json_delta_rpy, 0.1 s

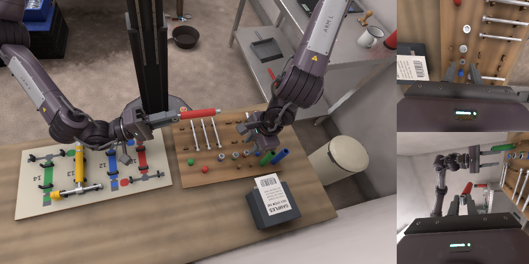R 437 15 1012, 0 98 20, 0 20 -98, 17. L 518 251 901, 0 -6 -100, -100 0 0, 33. Base. Camera 754 -50 1522, -44 21 -87, 23 97 11

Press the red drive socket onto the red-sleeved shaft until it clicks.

{"right": {"grip": 0.00}, "left": {"position": {"x": 0.8, "y": 0.8, "z": -5.3}, "rotation": {"roll": 0.6, "pitch": 0.1, "yaw": 0.0}}}
